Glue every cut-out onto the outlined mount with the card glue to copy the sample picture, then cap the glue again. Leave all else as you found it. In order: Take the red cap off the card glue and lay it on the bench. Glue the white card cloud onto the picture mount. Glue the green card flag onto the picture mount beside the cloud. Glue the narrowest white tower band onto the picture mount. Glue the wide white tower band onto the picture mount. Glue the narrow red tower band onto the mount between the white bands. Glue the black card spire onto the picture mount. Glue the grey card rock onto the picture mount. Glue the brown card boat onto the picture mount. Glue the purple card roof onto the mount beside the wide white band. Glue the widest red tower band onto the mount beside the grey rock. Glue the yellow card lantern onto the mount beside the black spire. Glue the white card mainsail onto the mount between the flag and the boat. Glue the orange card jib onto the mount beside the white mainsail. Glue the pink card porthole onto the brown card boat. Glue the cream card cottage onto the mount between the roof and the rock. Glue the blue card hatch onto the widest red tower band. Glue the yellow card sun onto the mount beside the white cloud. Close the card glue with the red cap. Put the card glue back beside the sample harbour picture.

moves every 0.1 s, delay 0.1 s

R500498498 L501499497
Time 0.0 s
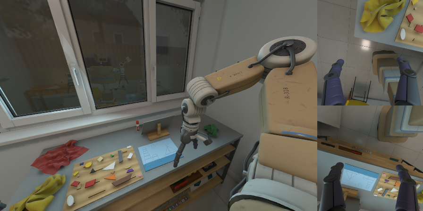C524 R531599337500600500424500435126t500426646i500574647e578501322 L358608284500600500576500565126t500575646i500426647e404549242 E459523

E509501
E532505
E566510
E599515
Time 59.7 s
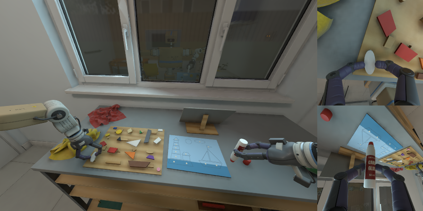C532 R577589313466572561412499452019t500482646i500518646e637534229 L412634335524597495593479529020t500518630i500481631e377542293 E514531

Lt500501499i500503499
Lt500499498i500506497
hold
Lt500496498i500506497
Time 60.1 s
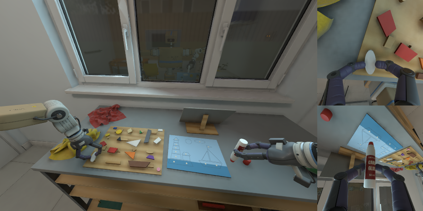C532 R577589313466572561412499452019t500482646i500518646e637534229 L412634335524597495593479529020t500519630i500482630e377542293 E514531

hold
hold
L498489499499497501500
L499479501498493502500
L514477507497482504500
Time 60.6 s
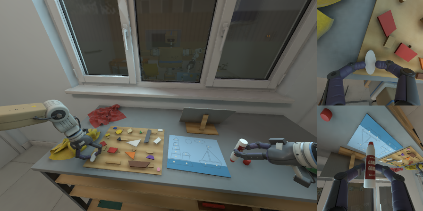C532 R577589313466572561412499452019t500482646i500518646e637533229 L412632335523597495593479531020t500519630i500483630e376541293 E514531

L531481513495470506500
L542488518494465507500
L545494521495465508500
L545497521496465507500
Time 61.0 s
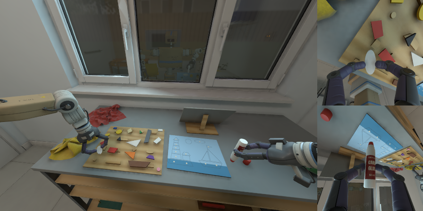C532 R577589313466572561412499452019t500482646i500518646e637534229 L422625341517598496576489564020t500519630i500483630e384538300 E514531

L544498521497464506500
L544499521498464506500e551497526
L545499522498463507500e560496525
L544500523500464507500e564502518
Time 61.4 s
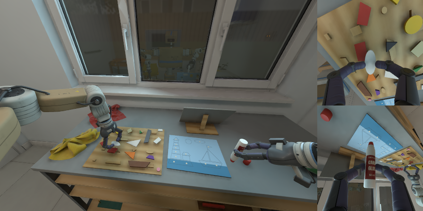C532 R577589313466572561412499452019t500482646i500518646e637533228 L441625350509600497534499594020t500519630i500483630e403537312 E514531

L543504521500465506500e566507514
L534505516501472504500e555506507
L523503511502481503500
L511501505501490502500
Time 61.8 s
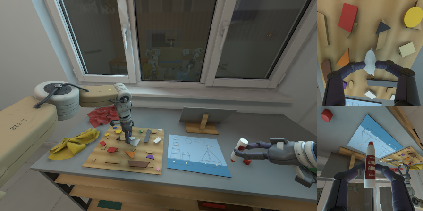C532 R577588313466572561412499452019t500482646i500518646e636533228 L458626359501600499487501599020t500519630i500483630e428538317 E514531

hold
L499499499501499499500
hold
hold
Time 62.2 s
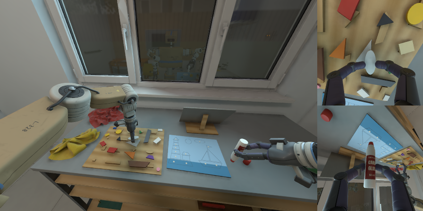C532 R577589313466572561412499452019t500482646i500518646e636533228 L461627361500600500477500597020t500519630i500483630e433539318 E514531

hold
hold
L498499498
L497499498
hold
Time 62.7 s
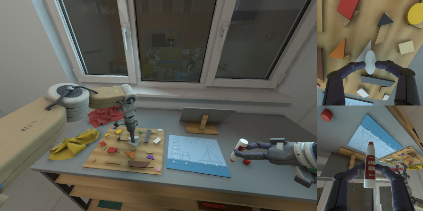C532 R577589313466572561412499452019t500482646i500518646e636533228 L461627361500600500477500597020t500519630i500483630e433539318 E514531

hold
hold
B501497496
B505487485
B509474469
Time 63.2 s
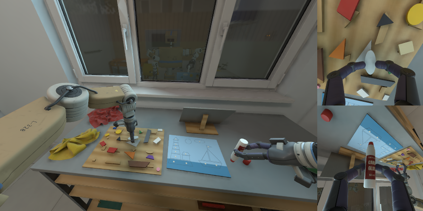C532 R577589313466572561412499452019t500482646i500518646e637533228 L461627361500600500477500597020t500519630i500483630e433539318 E514531

B514461454
B516451443
L501498498500500501500 B518444435
B519443432
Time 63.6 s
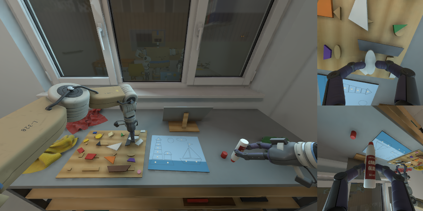C532 R578589313466572561412499452019t500482646i500518646e637534228 L462627360500600500478500597020t500519630i500483630e434539317 E514531

B518444434
B516450441
B514458450
B510470465
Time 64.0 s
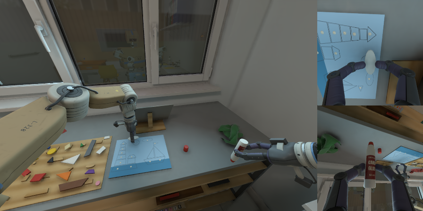C532 R577589312466572561412499452019t500482646i500518646e637533226 L460627360499600500477500597020t500519630i500483630e435539319 E514531

B506484481
hold
hold
hold
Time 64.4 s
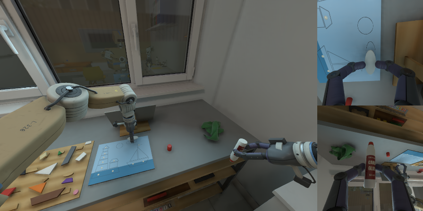C532 R576589313466572561412499452019t500482646i500518646e635533229 L460627360499600500477500597020t500519630i500483630e431539318 E514531

hold
hold
hold
hold
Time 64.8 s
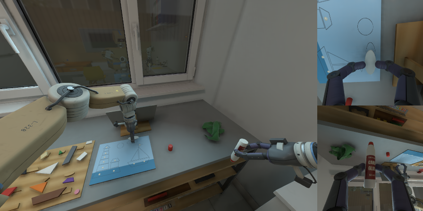C532 R577589313466572561412499452019t500482646i500518646e636533228 L461627360499600500478500597020t500519630i500483630e433539318 E514531

hold
L497503498
L496507498
Rt500522490i500470485 L496506498500500499500
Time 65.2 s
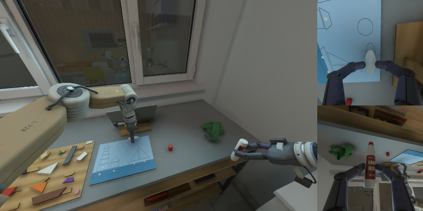C532 R577589313466572561412499452019t500482646i500518646e636533228 L461628360499600500477500597020t500519630i500483630e433540318 E514531

L497502498
L498500498
hold
hold
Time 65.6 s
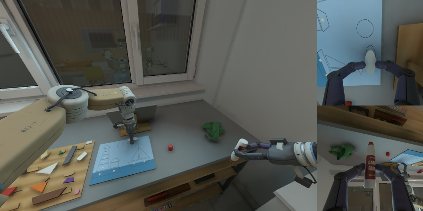C532 R577589313466572561412499452019t500482646i500518646e636533228 L460630360500600500478500597020t500519630i500483630e431541318 E514531

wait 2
L498501498501498501500
L497503499501497502500
L496504499500497502500
L496504499500497501500
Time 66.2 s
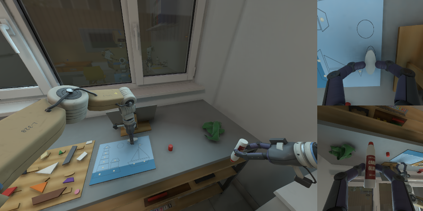C532 R577589313466572561412499452019t500482646i500518646e636533228 L459631360498600501475499597020t500519630i500483630e432542318 E514531

L497506498
L498508498500499500500
L498506498
L499503498t500497499i500504499
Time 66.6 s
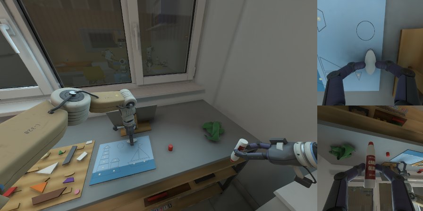C532 R577589313466572561412499452019t500482646i500518646e636533228 L458634360498600500472499596020t500519630i500483630e432543318 E514531

Lt500499500i500501500
Lt500501500i500499500
Lt500503500i500497500
hold
Li500497500
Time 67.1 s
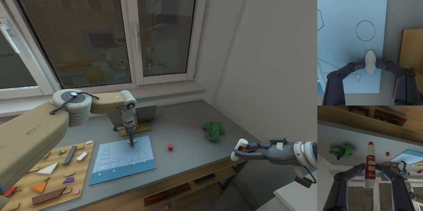C532 R577589313466572561412499452019t500482646i500518646e636533228 L458635360497600500472499596021t500520630i500482630e433544318 E514531

hold
hold
L499499499
hold
hold
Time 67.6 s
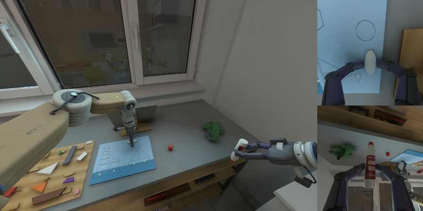C532 R577589313466572561412499452019t500482646i500518646e636533228 L458635360497600500472499596026t500522630i500479630e433544318 E514531

hold
L498487498500497500500
L495475497500493500500t500498500
L482467494500485500500t500496499i500503499e481479498
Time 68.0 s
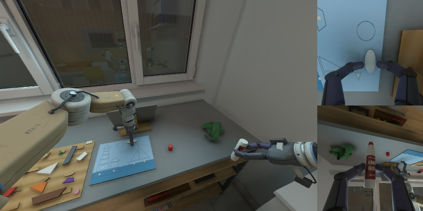C532 R577589313466572561412499452019t500482646i500518646e636533228 L458632360497600500470499595026t500522630i500479630e432543318 E514531

L466468491500477500500t500497500i500503500e465475497
L453478488500473499500t500498499i500503499e456480492
L446489487500471499500t500497499i500505498e454488489
L443496486500471500500t500501500i500501500e454493486
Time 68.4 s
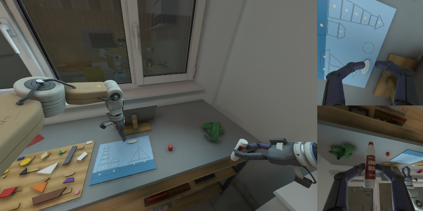C532 R577589313466572561412499452019t500482646i500518646e637533228 L440621356498600500435499576019t500518629i500482629e412533314 E514531

L443498486500471500500t500499499i500504499e457498484
L444498486500471500500t500501501i500498502
L443499486500471500500
L444499487500471500500t500501501
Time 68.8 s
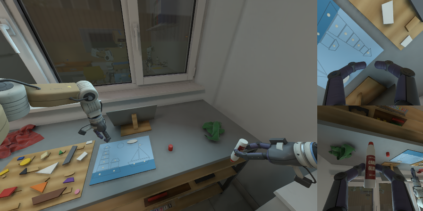C532 R577589313466572561412499452019t500482646i500518646e637533228 L419621352499600500412499547018t500518629i500484630e398532308 E514531

L443499486500471500500
L444499486500472500500
L444498486500471500500
L444498486500470500500
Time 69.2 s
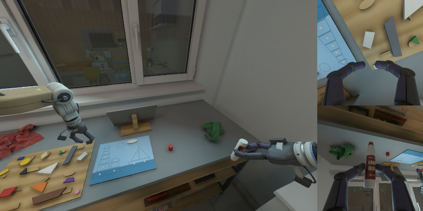C532 R577589313466572561412499452019t500482646i500518646e637533228 L395621346500600500400500506020t500519630i500482631e383535299 E514531

L446499487500472500500
L451501488500475501500
L459501490500479501500
R501499499 L471501492501485501500
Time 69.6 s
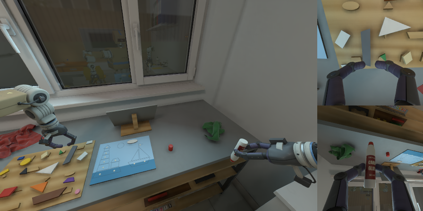C532 R577589313466572561412499452019t500482646i500518646e637533229 L373622342500600499406500467020t500519630i500482631e375538291 E514531

L481500495501490501500
L489499497500494501500
L495499498500497500500
hold
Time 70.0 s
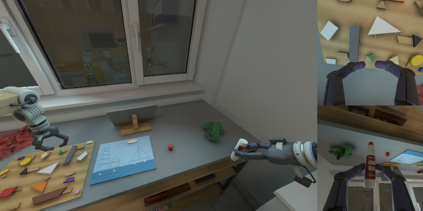C532 R577589313466572561412499452019t500482646i500518646e637533229 L365622340500600500411500454020t500519630i500482631e374539290 E514531

hold
hold
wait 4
L502497499
L503497499
